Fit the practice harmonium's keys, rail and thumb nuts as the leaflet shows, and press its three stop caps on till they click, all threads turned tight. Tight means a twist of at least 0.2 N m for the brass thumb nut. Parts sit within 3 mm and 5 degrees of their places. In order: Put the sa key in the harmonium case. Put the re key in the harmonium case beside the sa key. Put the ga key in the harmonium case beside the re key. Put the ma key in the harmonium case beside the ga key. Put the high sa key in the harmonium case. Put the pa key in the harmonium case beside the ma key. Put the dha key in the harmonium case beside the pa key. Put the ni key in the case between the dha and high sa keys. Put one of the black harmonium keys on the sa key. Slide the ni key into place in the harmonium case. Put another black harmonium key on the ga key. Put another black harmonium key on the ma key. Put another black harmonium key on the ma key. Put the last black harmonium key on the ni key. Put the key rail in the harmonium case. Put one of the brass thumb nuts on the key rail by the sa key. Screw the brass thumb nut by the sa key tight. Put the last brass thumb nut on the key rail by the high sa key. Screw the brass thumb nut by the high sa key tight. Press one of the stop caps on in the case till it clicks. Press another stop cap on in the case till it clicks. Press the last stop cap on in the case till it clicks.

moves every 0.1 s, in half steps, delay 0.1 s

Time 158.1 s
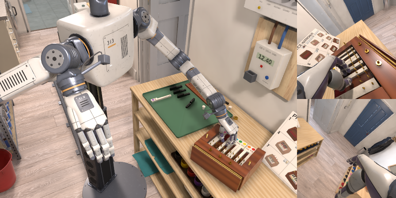C538 R468620361500600500560500420096t515488623i521606624m504606625r487607622l472604602e377607374 L600736465501600494430505572014t515468624i524439625m507439625r490458559l478460554e544668555

L500438500504500500500r500500502l500500503
L502428499504500500500
L500430500506500500500r500500502e523472510
L500446500r500500502l500500502e521476505
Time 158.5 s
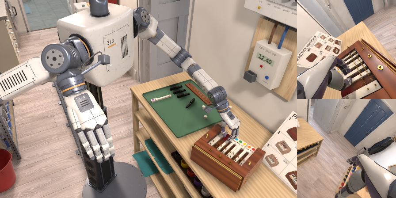C538 R468620361500600500560500420096t515488623i521606624m504606625r487607622l472604602e377607374 L600725465501600497430503572014t515468624i524439625m507439625r490459563l478461558e546665558

L499468498503502501500r500500502e511486502
L500486500
L500494500501500502500r500501501
Lr500501501l501500500
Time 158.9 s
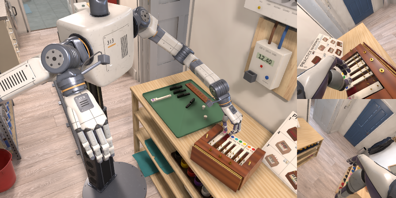C538 R468620361500600500560500420096t515488623i521606624m504606625r487607622l472604602e377607374 L600717465501600499431501572014t515468624i524439625m507439625r490459565l478461560e549661559

hold
hold
B497501497
B489506491
B477514482
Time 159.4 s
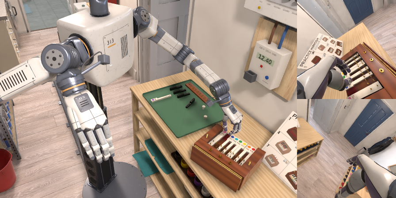C538 R467620361500600500560500420096t515488623i521606624m504606625r487607622l472604602e377607374 L600717465500600500431500572014t515468624i524439625m507439625r490460566l479461560e549661559

B465520473
B454524465
L495494508499500498500 B447527460
L495496504 B444527458
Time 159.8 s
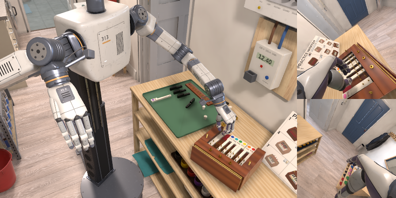C538 R451621373499600501554501416096t515488623i521606624m504606625r487607622l472604602e361607393 L590717467500600500436500577014t515468624i524439625m507439625r490460566l479461560e546661564

B443525458
B447521460
B454517465
B463512473
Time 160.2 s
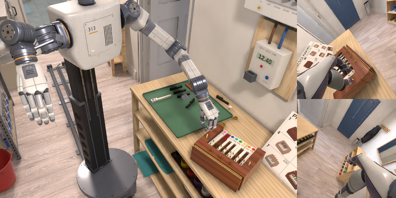C538 R420620397500600500543500410096t515488623i521606624m504606625r487607622l472604602e334607427 L571717472501600500446500584014t515468624i524439625m507439625r490460566l479461560e540661573

B474508482
B489504492
hold
hold
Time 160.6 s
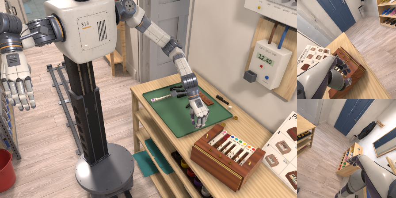C538 R406620409500600500537500407096t515488623i521606624m504606625r487607622l472604602e323607443 L560716476501600499451501587014t515468624i524439625m507439625r490460566l479461560e536661578

hold
hold
hold
hold
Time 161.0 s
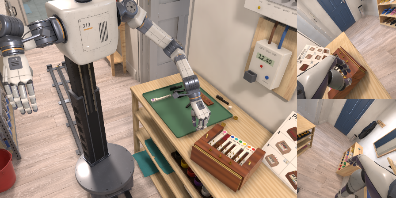C538 R408621406500600501538501407096t515488623i521606624m504606625r487607622l472604602e323607442 L562717474500600500451500587014t515468624i524439625m507439625r490460566l479461560e536661577

hold
hold
hold
hold
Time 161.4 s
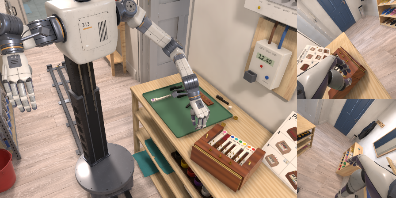C538 R407620407500600500538500407096t515488623i521606624m504606625r487607622l472604602e323607443 L562717474500600500451500587014t515468624i524439625m507439625r490460566l479461560e536661577

L497498508500504500500t500506500i500494500m500494500
L495498515500510500500
L491500527500522500500m500495500
L488500541500534500500
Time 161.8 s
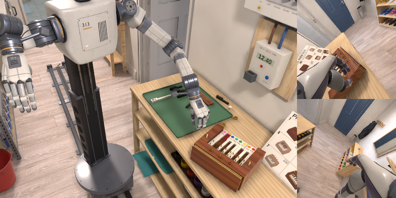C538 R407620407500600500538500407096t515488623i521606624m504606625r487607622l472604602e323607443 L561717476500600500454500589022t515472624i524435625m507435625r490460566l479461560e537661579

L483498562500548500500
L476496578498560501500
L473494587498568501500
L472496590498572501500
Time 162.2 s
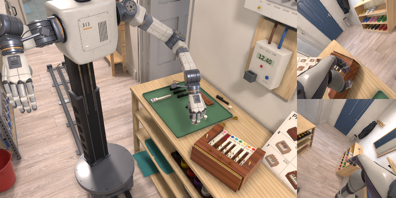C538 R407620407500600500538500407096t515488623i521606624m504606625r487607622l472604602e323607443 L557716487501600500484501599026t515473624i524433625m507433625r490460566l479461560e540653591

L473496592501574502500
L473496592499574503500
L472494590499574503500
L472496590499574503500
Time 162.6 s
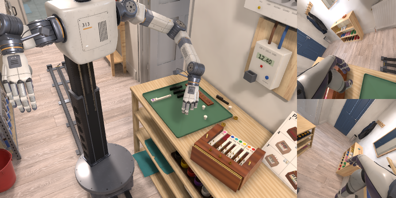C538 R407620407500600500538500407096t515488623i521606624m504606625r487607622l472604602e323607443 L552715506501600499535501594026t515474624i524433625m507433625r490460566l479461560e542643603

L472500590501574502500
L473506592501574502500
L471516592501576502500
L473526592501574504500
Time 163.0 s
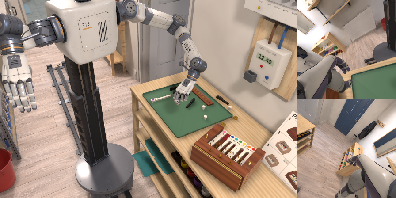C538 R407620407500600500538500407096t515488623i521606624m504606625r487607622l472604602e323607443 L546715524500600498577502564026t515474624i524433625m507433625r490460566l479461560e541639609

L472538590501574504500
L471548592503574501500
L469556593503574501500
L471560592503576501500
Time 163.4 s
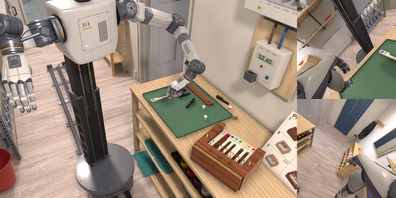C538 R407620407500600500538500407096t515488623i521606624m504606625r487607622l472604602e323607443 L540722543498600498599503517026t515474624i524433625m507433625r490460566l479461560e540639611

L470562591501574502500
L470564591503574501500
L471562592502574499500
L472558590502574499500e495506504
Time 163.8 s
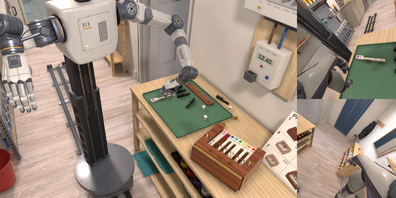C538 R407620407500600500538500407096t515488623i521606624m504606625r487607622l472604602e323607443 L534735562497600500594503465026t515474624i524433625m507433625r490460566l479461560e539642612

L473552587502570499500
L475546580502564499500
L479536568503554501500
L482528554501544502500
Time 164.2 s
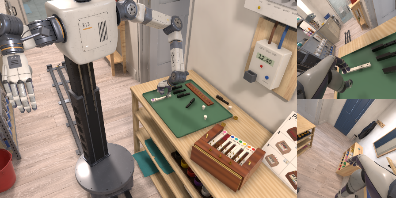C538 R407620407500600500538500407096t515488623i521606624m504606625r487607622l472604602e323607443 L528746580498600503565503424026t515474624i524433625m507433625r490460566l479461560e537643614

L489516534500530500500
L493508520500516500500
L497504508500506500500
hold
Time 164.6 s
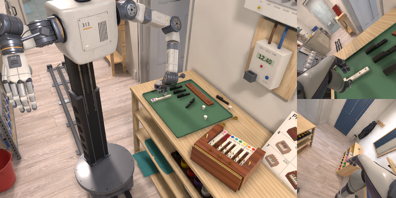C538 R407620407500600500538500407096t515488623i521606624m504606625r487607622l472604602e323607443 L525750588498600503546504411026t515474624i524433625m507433625r490460566l479461560e536643615

hold
hold
L502514499502500499500
L502528499
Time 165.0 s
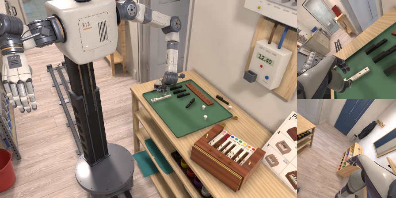C538 R407620407500600500538500407096t515488623i521606624m504606625r487607622l472604602e323607443 L525751588498600503545504411026t515474624i524433625m507433625r490460566l479461560e536643615

L502534499
L502532499
L500528500
L498524501
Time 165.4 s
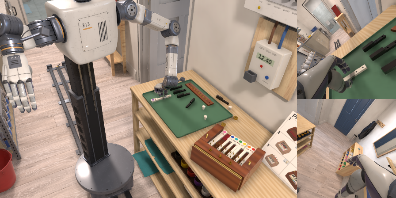C538 R407620407500600500538500407096t515488623i521606624m504606625r487607622l472604602e323607443 L526757588498600504545505411026t515474624i524433625m507433625r490460566l479461560e535648613

hold
L500504500
L500502500
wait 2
Lt500495500i500505500m500505500
hold
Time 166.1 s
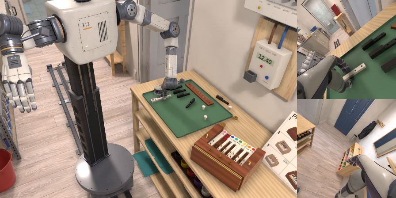C538 R407620407500600500538500407096t515488623i521606624m504606625r487607622l472604602e323607443 L526760588498600504545504411025t515473624i524433625m507433625r490460566l479461560e534650611

Li500505500m500505500
Lt500496500i500505500m500505500
Lt500496500i500505500m500505500
Lt500496500i500505500m500505500
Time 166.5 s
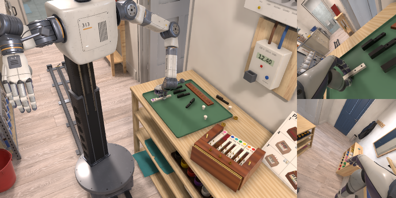C538 R407620407500600500538500407096t515488623i521606624m504606625r487607622l472604602e323607442 L526760588498600504545504411015t515469624i524439625m507439625r490460566l479461560e534650611

Lt499495500i500505500m500506500
Lt499500500m500501500
Lt500493498i499503499m499503498l500500499
Lt501486495i498505497m499505496r500500497l500500497
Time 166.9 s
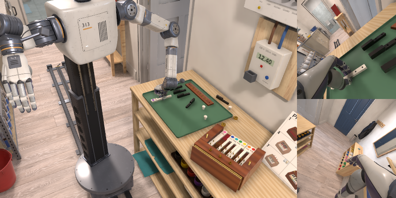C538 R407620407500600500538500407096t515488623i521606624m504606625r487607622l472604602e323607443 L526759588498600504545504411010t515468625i525444626m507443626r490460566l479461560e534650612

Lt502480493i498507497m499508496
Lt502482494r500500497l501500497
L500494500i498509497r500500497l501499497
L500482500r500500497
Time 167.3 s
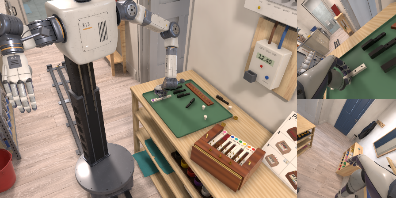C538 R407620407500600500538500407096t515488623i521606624m504606625r487607622l472604602e323607443 L526760588498600504545504411008t515466624i524443625m506443625r490460563l479461557e534650611

L503454497499498498500m500508496r500500497l500500498
L505420492499494498500r500500497l500500498
L514392480497482497500
L522378462490466495500
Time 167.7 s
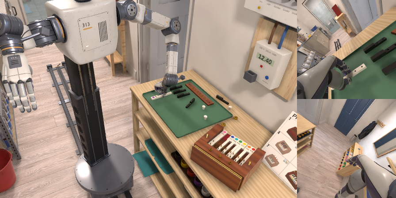C538 R407620407500600500538500407096t515488623i521606624m504606625r487607622l472604602e323607442 L526751587499600504547504412008t515466624i523443625m506443625r491460559l479460554e536644615

L532376443482448486500t501483494r499499498l500499498
L540382425473434474500
L546406412469426463500
L548438407470420454500r500498499l500499499
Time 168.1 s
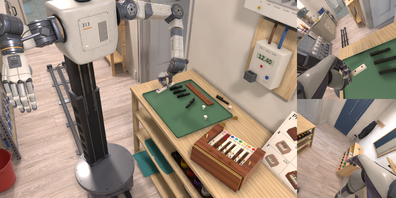C538 R407620407500600500538500407096t515488623i521606624m504606625r487607622l472604602e323607442 L532726576510599493572488432008t515466624i523444625m506443625r490459557l479459551e539625622

L546470403474420450500
L549490398481418445500
L547502394491420448500
L550504391497418452500
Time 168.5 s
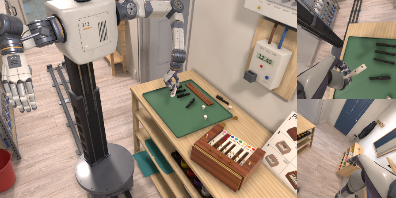C538 R407620407500600500538500407096t515488623i521606624m504606625r487607622l472604602e323607442 L544717557548587494586451483008t515466624i523444625m506443625r490458556l478458551e539623622

L554504389502418461500
L559502390506418470500e510600381
L559502392506418483500
L561500391502418495500
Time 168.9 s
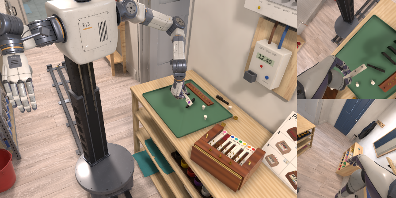C538 R407620407500600500538500407096t515488623i521606624m504606625r487607622l472604602e323607442 L555717537565571529566429526008t515466624i523444625m506443625r490458556l478458551e541644604

L563500395495418504500
L563498397485418512500
L563496401472418515500
L565496402461418515500
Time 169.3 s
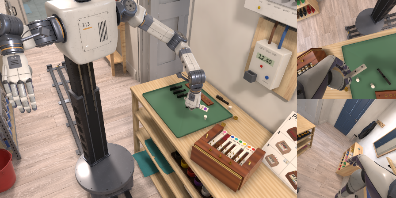C538 R407620407500600500538500407096t515488623i521606624m504606625r487607622l472604602e323607443 L567717517537572558542431559008t515466624i523444625m506443625r490458556l478458551e542654579

L564496409451420512500
L563496412445418506500
L563500412440416499500
L559506413441418491500
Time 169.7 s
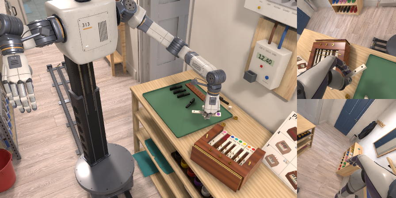C538 R407620407500600500538500407096t515488623i521606624m504606625r487607622l472604602e323607443 L579717497498591542502458591008t515466624i523444625m506443625r490458556l478458551e541656568

L554518417447422484500
L547532422458426480500
L540548431469438482500
L529556446482454486500
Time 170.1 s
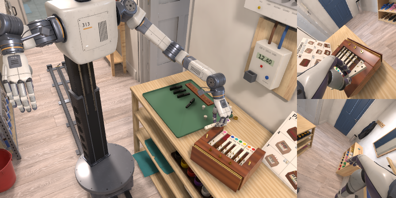C538 R407620407500600500538500407096t515488623i521606624m504606625r487607622l472604602e323607443 L590720479494600504448494585008t515466624i523444625m506443625r490458556l478458551e535662565

L519550465491470493500
L508536482496484495500
L502520495
hold
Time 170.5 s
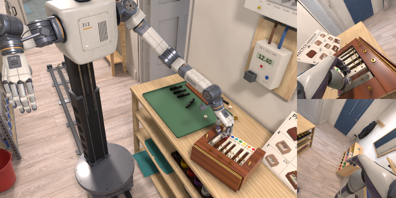C538 R407620407500600500538500407096t515488623i521606624m504606625r487607622l472604602e323607443 L595729470500600495430504571008t515466624i523444625m506443625r490458556l478458551e530666556

hold
hold
hold
hold
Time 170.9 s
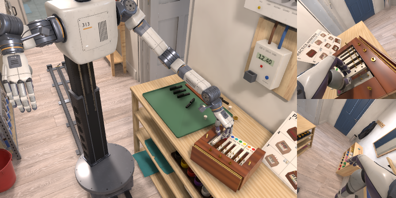C538 R407620407500600500538500407096t515488623i521606624m504606625r487607622l472604602e323607443 L595731471501600495429504571008t515466624i523444625m506443625r490458556l478458551e530666555

L502504499500502500500
L503510501498504501500
L503512501
L500512500
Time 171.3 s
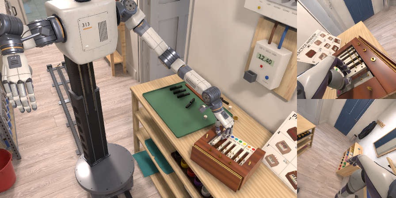C538 R407620407500600500538500407096t515488623i521606624m504606625r487607622l472604602e323607443 L595732471501600494430505572008t515466624i523444625m506443625r490458556l478458551e530666555

L499510498
L497510499
L499508498503500503500
L502508499507498508500
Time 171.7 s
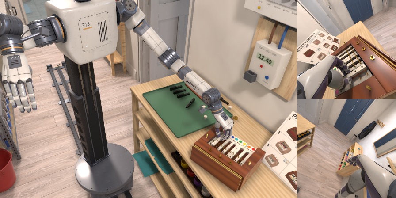C538 R407620407500600500538500407096t515488623i521606624m504606625r487607622l472604602e323607443 L595734470500600494431505572008t515466624i523444625m506443625r490458556l478458551e529666554

L501506497510498509500
L501508497509500507500
L501506497506502504500
L502504499503506501500
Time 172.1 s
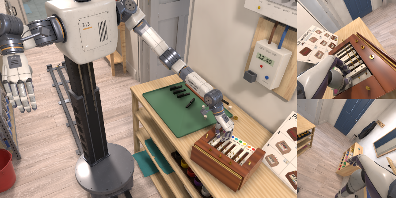C538 R407620407500600500538500407096t515488623i521606624m504606625r487607622l472604602e323607443 L595736470495600499430497571008t515466624i523444625m506443625r490458556l478458551e530663549

hold
hold
hold
Lt501484495i499508497m499507498r500499500
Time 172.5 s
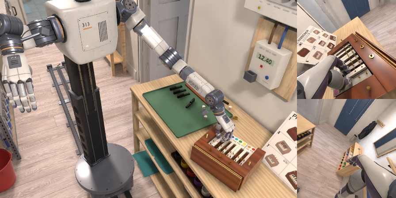C538 R407620407500600500538500407096t515488623i521606624m504606625r487607622l472604602e323607443 L595736470495600501432496573008t515466624i523444625m506443625r490458556l478458551e531662547

Lt500492498i500504499m500503499
Lt500501500i500499500m500500499r500501500
L500500500t500502500i499498500m500498500r500501500
Li499498500m500498500
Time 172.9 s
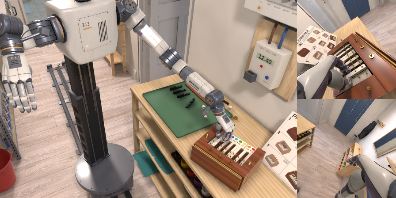C538 R407620407500600500538500407096t515488623i521606624m504606625r487607622l472604602e323607443 L595736470495600501432496573009t515467625i524443626m506443625r490457556l478458551e531662547

hold
hold
hold
hold
L500488500
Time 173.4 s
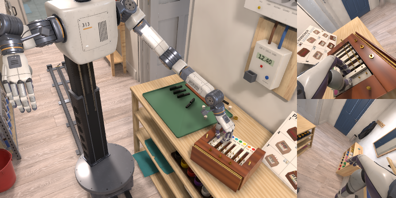C538 R407620407500600500538500407096t515488623i521606624m504606625r487607622l472604602e323607443 L595736470495600501432496573013t515468624i523441626m506441625r490458556l478458551e531662547

L499468503
L496442519501500504500
L495420543505500507500t500499500i500498500m500499500r500501504l501502502
L491422572514498514500r500501503l501502505e530490578
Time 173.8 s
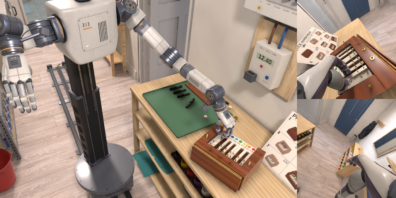C538 R407620407500600500538500407096t515488623i521606624m504606625r487607622l472604602e323607443 L595728472493600501432494573013t515468624i523441626m506441625r490458556l478458551e532663552

L487440599526496522500i501499500m500499500r500501507l500501504
L482468620533496530500m500499500l500501503
L480490634537496535500l500500503
L479512641534496534500r500500502l500500503
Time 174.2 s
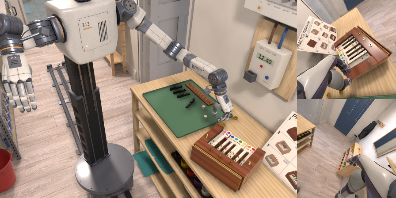C538 R407620407500600500538500407096t515488623i521606624m504606625r487607622l472604602e323607443 L591717494478596518433471568013t515468624i524439626m506439625r490459563l478461556e537660567

L478526643528494528500r500500502l500500503
L475540649516494515500
L474554649503494503500
L472562646491494488500r500500501l501500501e468476658
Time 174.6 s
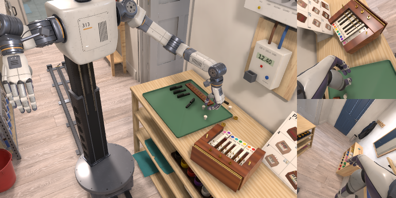C538 R407620407500600500538500407096t515488623i521606624m504606625r487607622l472604602e323607443 L585723524463588532436452560013t515468624i524439626m506439625r490459565l478461559e537659584

L474564639480494476500e476434668
L471562631475494469500e476412655
L471558620473494468500
L473556615470494466500e459436599
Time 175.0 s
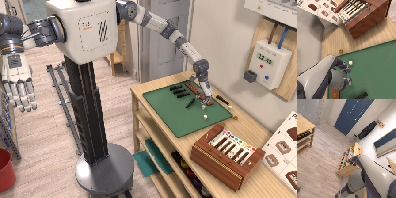C538 R407620407500600500538500407096t515488623i521606624m504606625r487607622l472604602e323607443 L580736551478596518427472562013t515467624i524440626m506439625r490459566l479461560e532649616

L475550608473496468500e450464577
L472548601477496473500
L479538579485496482500
L487526554492498490500
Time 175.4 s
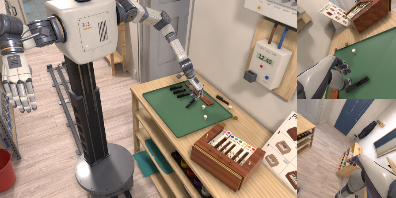C538 R407620407500600500538500407096t515488623i521606624m504606625r487607622l472604602e323607443 L576746572499600500422499562013t515467624i524440626m506439625r490459566l479461560e521642633

L499510524
L499506509
hold
hold
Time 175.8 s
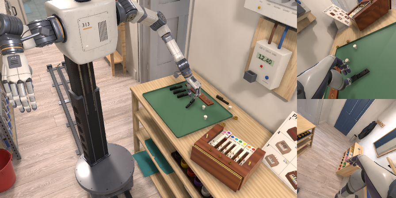C538 R407620407500600500538500407096t515488623i521606624m504606625r487607622l472604602e323607443 L575748577502600498422503562013t515467624i524440626m506439625r490459566l479461560e515644636

hold
L498514501500498500500t500506500i500494500m500494500
L498528501502498499500
L498536501
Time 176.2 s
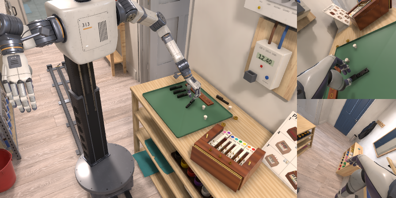C538 R407620407500600500538500407096t515488623i521606624m504606625r487607622l472604602e323607443 L575750577502600498421502561019t515470624i524437626m506436625r490459566l479461560e515645636

L500532500
L500528500
L500522500
L500514500
